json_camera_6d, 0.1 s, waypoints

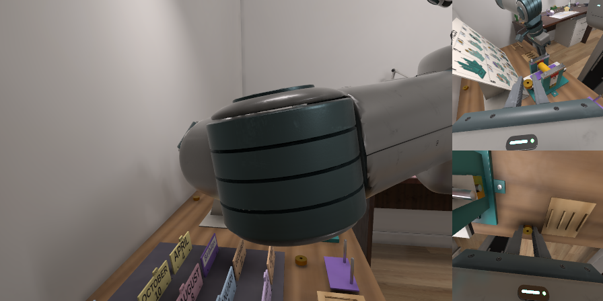R 328 180 906, 28 95 11, 23 -18 96, 25. L 90 80 736, 53 36 77, 80 8 -59, 24. Camera 363, -3 -98 -17
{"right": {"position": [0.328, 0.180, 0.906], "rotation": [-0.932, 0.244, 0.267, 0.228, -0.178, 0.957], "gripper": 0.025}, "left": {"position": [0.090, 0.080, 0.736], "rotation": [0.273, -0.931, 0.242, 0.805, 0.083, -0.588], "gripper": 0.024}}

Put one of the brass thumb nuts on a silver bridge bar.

{"right": {"position": [0.328, 0.180, 0.907], "rotation": [-0.930, 0.251, 0.268, 0.228, -0.177, 0.957], "gripper": 0.000}, "left": {"position": [0.153, 0.065, 0.734], "rotation": [0.355, -0.921, 0.161, 0.641, 0.114, -0.759], "gripper": 0.000}}
